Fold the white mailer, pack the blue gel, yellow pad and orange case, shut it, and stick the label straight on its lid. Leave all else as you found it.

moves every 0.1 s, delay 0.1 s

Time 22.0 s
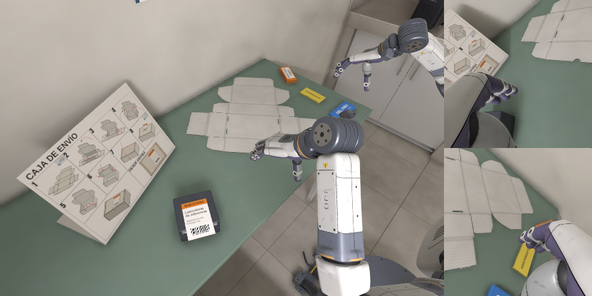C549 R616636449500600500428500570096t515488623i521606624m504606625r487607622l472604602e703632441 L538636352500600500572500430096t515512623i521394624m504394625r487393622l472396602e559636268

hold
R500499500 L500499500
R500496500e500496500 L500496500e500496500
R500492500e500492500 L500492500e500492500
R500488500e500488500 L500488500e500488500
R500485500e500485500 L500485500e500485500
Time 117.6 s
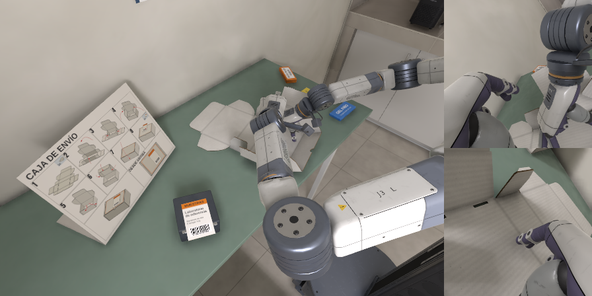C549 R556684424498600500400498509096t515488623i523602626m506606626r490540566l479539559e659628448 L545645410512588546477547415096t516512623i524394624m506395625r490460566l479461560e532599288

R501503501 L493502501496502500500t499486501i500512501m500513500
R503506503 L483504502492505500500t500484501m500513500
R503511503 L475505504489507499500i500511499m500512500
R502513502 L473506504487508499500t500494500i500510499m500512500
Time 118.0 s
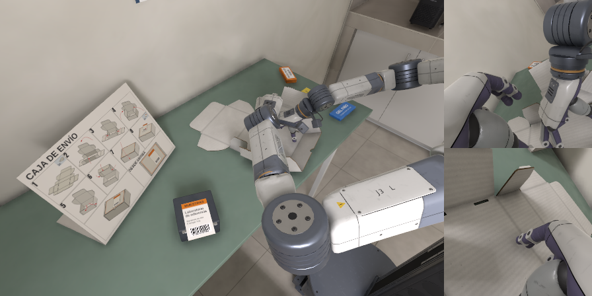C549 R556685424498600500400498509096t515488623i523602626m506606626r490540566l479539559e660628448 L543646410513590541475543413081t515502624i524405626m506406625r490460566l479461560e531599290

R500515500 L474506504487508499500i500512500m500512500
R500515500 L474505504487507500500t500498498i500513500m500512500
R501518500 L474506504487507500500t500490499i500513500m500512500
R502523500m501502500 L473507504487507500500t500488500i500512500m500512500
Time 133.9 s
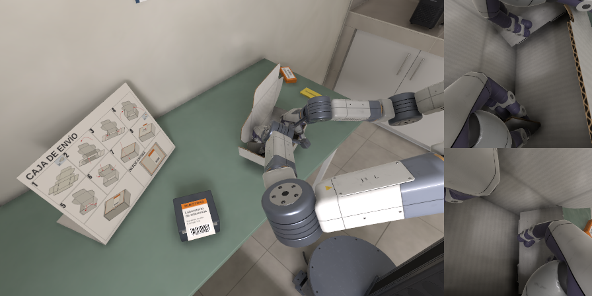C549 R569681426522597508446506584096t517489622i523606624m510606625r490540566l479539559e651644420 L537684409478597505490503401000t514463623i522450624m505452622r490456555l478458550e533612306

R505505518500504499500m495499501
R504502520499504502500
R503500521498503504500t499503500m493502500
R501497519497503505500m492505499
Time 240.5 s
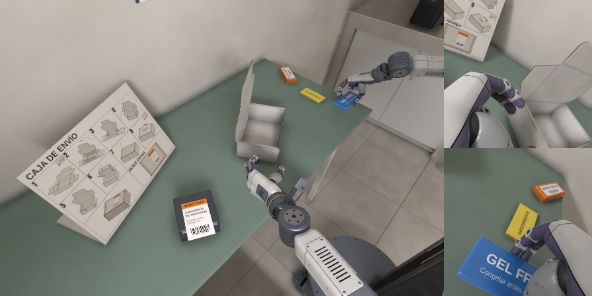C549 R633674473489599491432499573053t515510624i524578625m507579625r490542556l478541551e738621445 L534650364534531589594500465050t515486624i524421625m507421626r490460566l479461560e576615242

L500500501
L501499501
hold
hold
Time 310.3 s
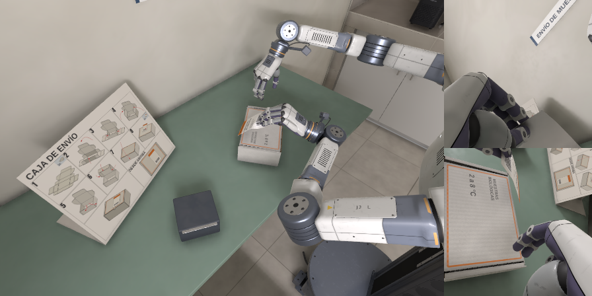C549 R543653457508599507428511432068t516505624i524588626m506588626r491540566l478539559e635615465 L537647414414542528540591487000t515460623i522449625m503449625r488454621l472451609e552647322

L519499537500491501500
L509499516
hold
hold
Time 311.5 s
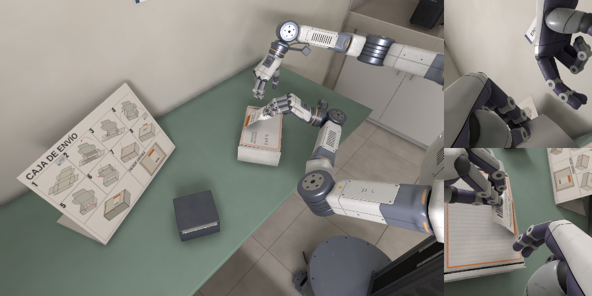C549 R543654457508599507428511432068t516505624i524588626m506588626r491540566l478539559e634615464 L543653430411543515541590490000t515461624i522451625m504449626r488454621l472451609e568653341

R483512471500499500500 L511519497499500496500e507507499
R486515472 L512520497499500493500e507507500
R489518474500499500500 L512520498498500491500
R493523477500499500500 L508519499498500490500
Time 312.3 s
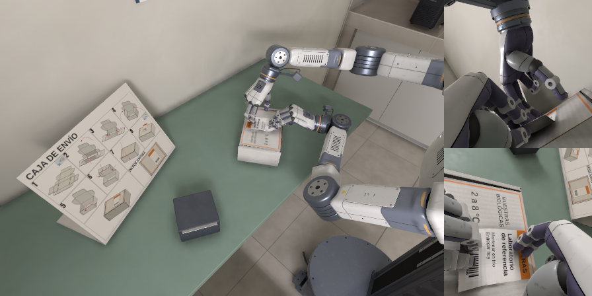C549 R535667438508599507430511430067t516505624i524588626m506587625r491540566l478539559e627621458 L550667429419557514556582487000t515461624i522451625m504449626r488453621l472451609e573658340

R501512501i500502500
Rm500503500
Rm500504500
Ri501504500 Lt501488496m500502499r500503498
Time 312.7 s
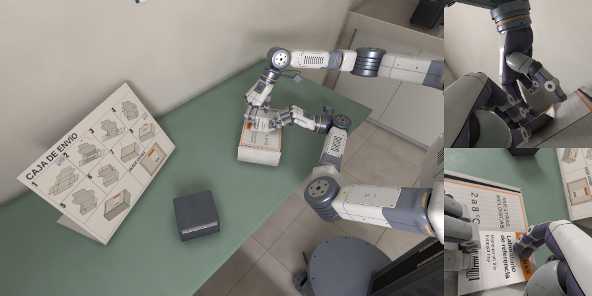C549 R535668437506600506429508430066t516505624i523586625m506586625r491540566l478539559e628622458 L550667428419557514556582487000t516461624i521450625m504449626r488452622l472451609e573658340

Rm500504501
Rm500504501
Ri501505500 L499498500t500494498i500504499m500501499r501502499
Rm500505501 L498496501t501500500i500501500m500501500r501500500
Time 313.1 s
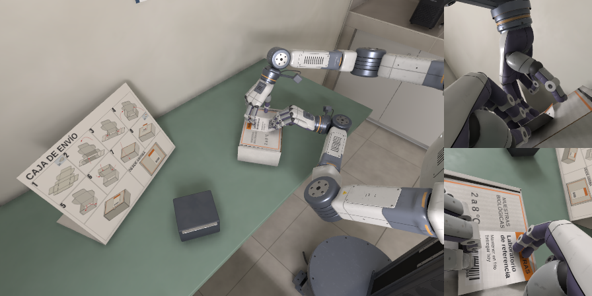C549 R535668437505600506429508430066t516505624i524586625m506587625r491540566l478539559e628623458 L550667428419557514556582487000t515461624i521450625m504449626r487452621l472451609e573658340

L497495501t500502500i500498500m500498500r500498500l500498500
Ri501506500m500505501 L498495501t500504500i500496500m500495500r500496500l500496500
L498495501t500510499i500486499m500486500r500489500l500487500
Rm500506501 L499496501t499510499i500487500r500485501l499488500
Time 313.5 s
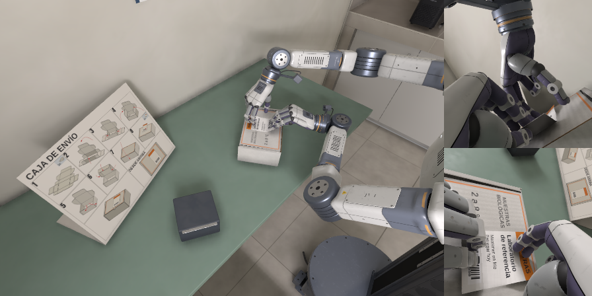C549 R535668437505600506429508430067t516505624i524587625m506587625r491540566l478539559e628623458 L550666428419557514556582487002t516465625i521448625m504447625r488450621l473449609e573658340

Ri501506500 L499497501t499508499i500491500r500489500l499489500
Rm500506502 L500498501l500493500
Ri501507500 Lt499502500
Lr500499500
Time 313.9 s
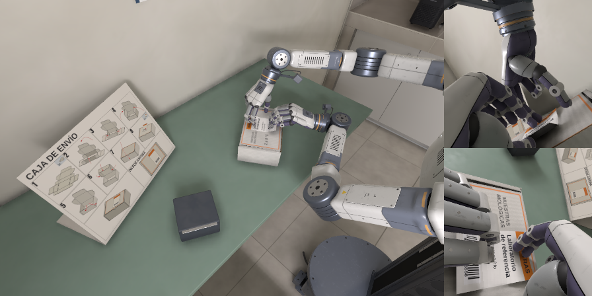C549 R535668437505600506429508430067t516505624i524587625m507588625r491540566l478539559e628623458 L549665429419557514556582487025t516476624i521436625m504435626r488436621l472435609e572658340

Ri500506499 Lt499499500
hold
L501499500t499497499
Ri500501500m500507502 L503499500
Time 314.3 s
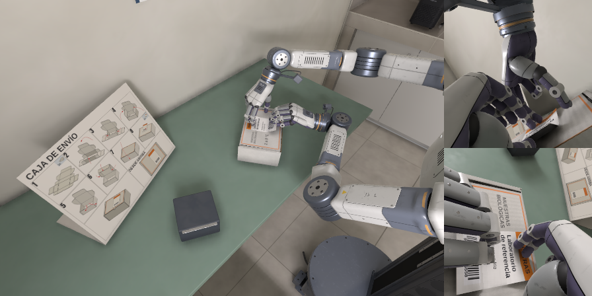C549 R535668437505600506429508430070t516505624i524593625m506587625r491540566l478539559e628623458 L549665429419557514556582487026t515477624i521436625m504435626r488435621l472433609e572657340

Ri500499500m500508502 L505499500t499497500
Ri500498500m500509502 L506499500t498497500
Ri500497500 L507499500
Rm499510502 L507499499t498497499
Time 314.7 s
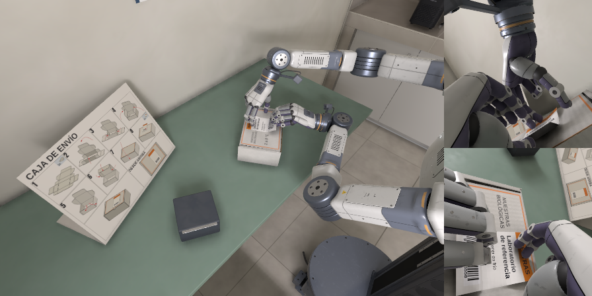C549 R535668437505600506429508430069t516505624i524593625m506586625r491540566l478539559e628623458 L550665428419557514556582487024t515475625i521436625m504435626r488435621l472433609e573658340

Ri500497500
Ri500497501m500511502 Lt500498500
Lt501498500
hold
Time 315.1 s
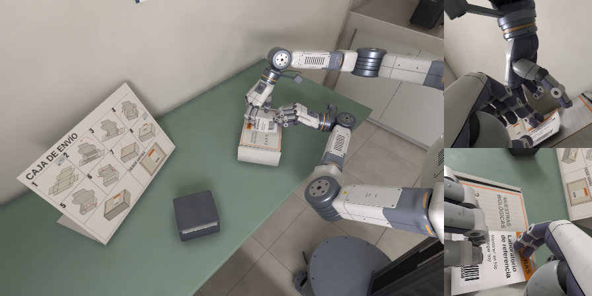C549 R535668437505600506429508430068t516505624i524589625m505588625r491540566l478539559e628623458 L553664428419557514556582487021t514472624i521436625m504435626r488435621l472433609e573658341

Lt501499500
Ri499499500m501510502
Rm501511502
L497502502
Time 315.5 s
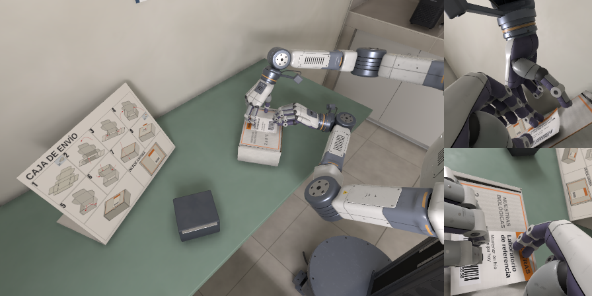C549 R535668437505600506429508430068t516505624i524589626m506588625r491540566l478539559e628623458 L552664428419557514556582487020t515471624i521436625m504435626r488435621l472433609e573658341

L496502502
hold
hold
hold
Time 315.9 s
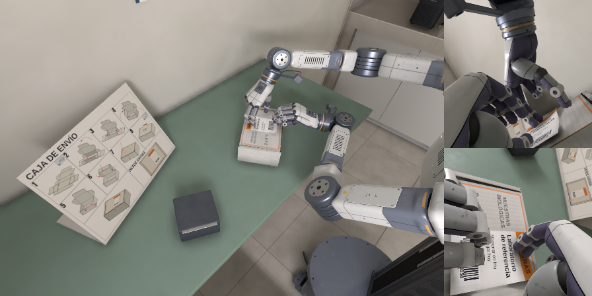C549 R535668437505600506429508430068t516505624i524588625m506588625r491540566l478539559e628623458 L552665428419557514556582487020t515470624i521436625m504435626r488435621l472433609e573658341

L501502500
Rm501512502 L503502500
L506502500
L506501500
L506501499
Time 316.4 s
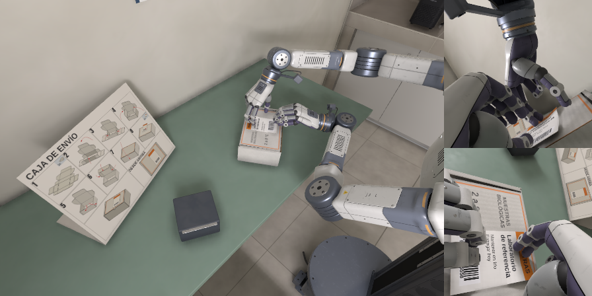C549 R535668437505600506429508430068t516505624i523588626m506588625r491540566l478539559e628623458 L553665428419557514556582487020t515470624i521436625m504435626r488435621l472433609e574658341

L506501499e501499501
L508502499e501499502
L508501499
hold
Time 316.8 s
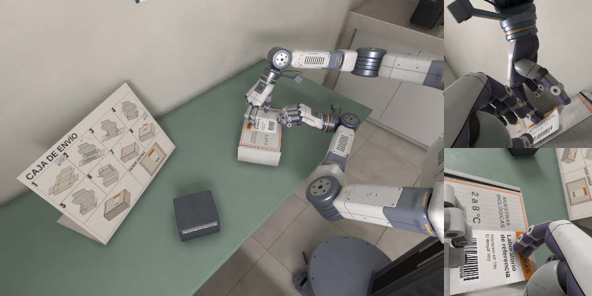C549 R535668437505600507429508430068t516505624i523588626m506588625r491540566l478539559e628622458 L557665427419557514556582487020t515470624i521436625m504435626r488435621l472433609e575658341

Rm501512502 L500501500
hold
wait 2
L510501495499499493500
L520503490499499487500
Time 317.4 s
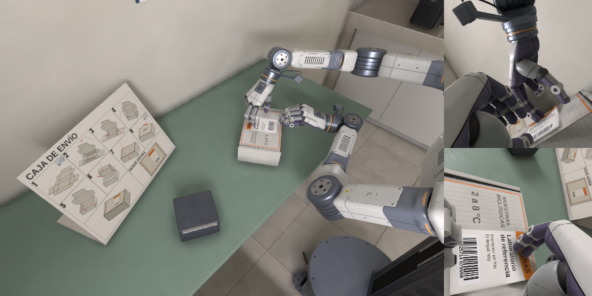C549 R535668437505600507429508430068t516505624i523588626m506588625r491540566l478539559e628623458 L558665427419557514556582487020t515470624i521436625m504435626r488435621l472433609e575659342

L522511489499499486500
Rm500513502 L512521492500499490500
L502534497500499494500e509510493
L494541500e507509493
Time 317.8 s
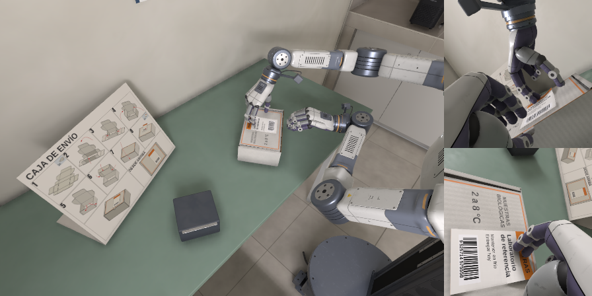C549 R535668437505600507429508430068t516505624i523588626m506588626r491540566l478539559e628623458 L566669423429569513568573487020t515470624i521436625m504435626r488435621l472433609e579663340

L489533502
L488519502
L491506502
Rm501512501
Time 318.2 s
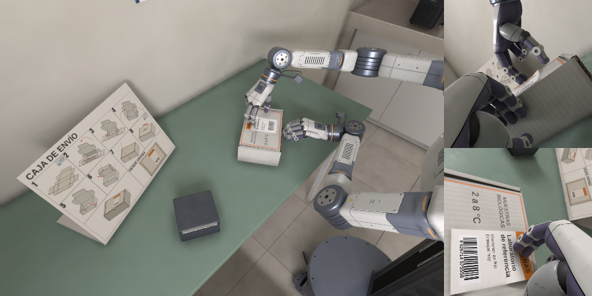C549 R535668437505600506429508430068t516505624i523588626m506588626r491540566l478539559e628622458 L564680423430570513569571488020t515470624i521436625m504435626r488435621l472433609e581665338

hold
hold
R499509500 L496503501
R501507500
R508507498m502511501 Lm501499500
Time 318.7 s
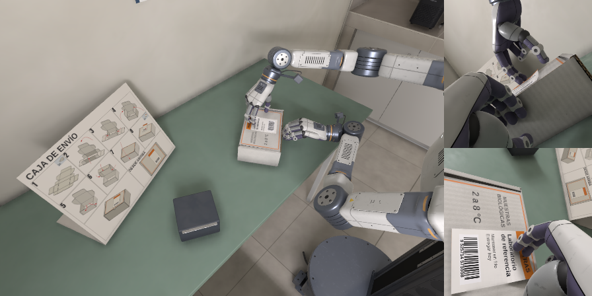C549 R535668438505600507429508430069t516505624i523588626m506589626r491540566l478539559e628622458 L564680424430570513569571488019t515470624i521436625m504436625r488435621l472433609e581665338

R517508496m502510501
R525508495
R531509495m502502501
R535509495m502496501 Lm500498501
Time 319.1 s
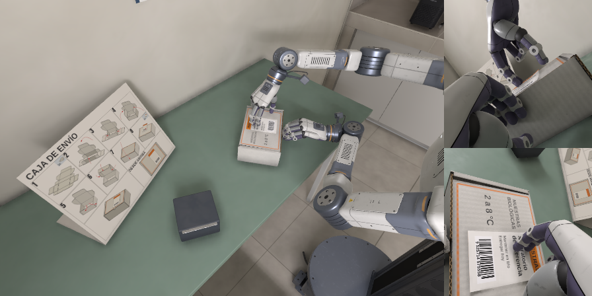C549 R542668436505600507429508430074t516505624i523588626m506601626r491540566l478539559e633623461 L563680423430570513569571488019t515470624i521436625m504437624r488435621l472433609e581665338

R538509494m502492501
R539509494m502489501
R536509495m502487500e529500512
R525508497m501488500 Lm500498501
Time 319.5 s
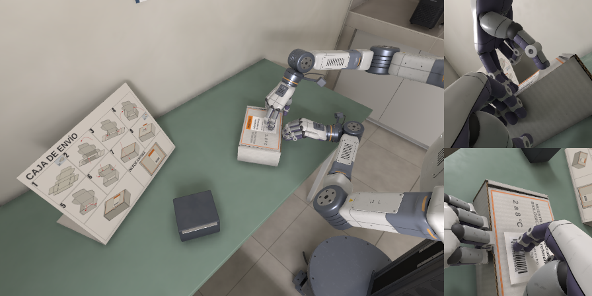C549 R555668433505600507429508430072t515505624i523588626m506597625r491540566l478539559e645626467 L563680424430570513569571488019t515471624i521436625m504437625r488435621l472433609e581665338

Rm501489500 Lm500497502
hold
Rm500494501
hold
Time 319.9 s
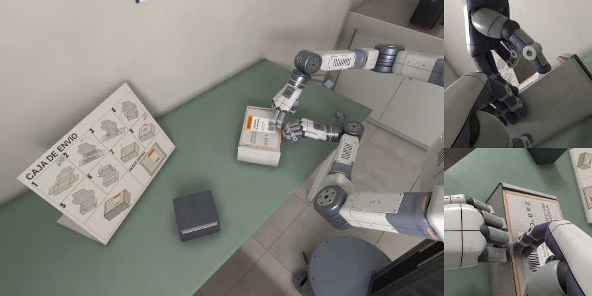C549 R560669432505600507429509430068t515505624i523588626m507588625r491540566l478539559e650625470 L563680424430570513569571488019t515471624i521436625m504436625r488435621l472433609e581665338

R501498504m500497501 L501497497m499498501
R501483505 L508487489
R502470511m500499501 L514477479
R504463518m499503500 L516471469m500501499
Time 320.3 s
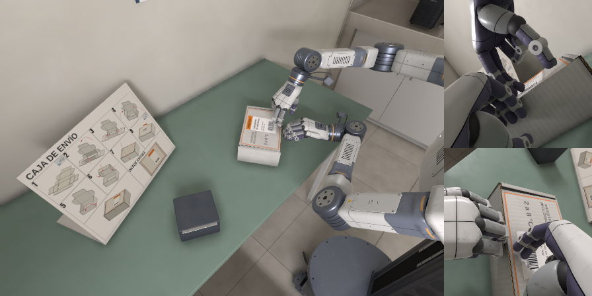C549 R560665434507599507430510430066t515505624i523588626m507584626r491540566l478539559e650624470 L565678421430571512569571488020t515471624i521436625m503434626r488435621l472433609e581665337

R507466529m499504500 L513470462e497509479
R508469538m499503499 L510471460e506517473
R508472543 L509472460e515521471
R508474544 L509471460e517520473
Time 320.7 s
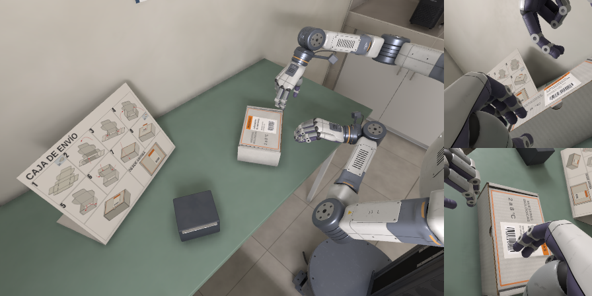C549 R562652445507599507430511430068t516505624i523588626m506588625r491540566l478539559e652618472 L570666407431571513570571487020t515471624i521436625m504435625r488435621l472433609e580669329

R508473544 L507476467e514514480
R509473544 L503487481e508507489
R507478535
R504489520
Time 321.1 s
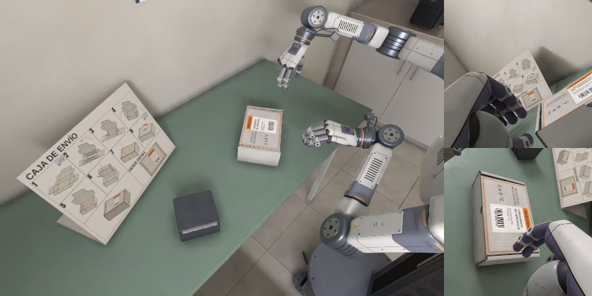C549 R565642462507599507430510430068t516505624i523588626m506588625r491540566l478539559e654612474 L573658396431571513570571488020t515471624i521436625m504435625r488435621l472433609e585675321

hold
hold
hold
hold
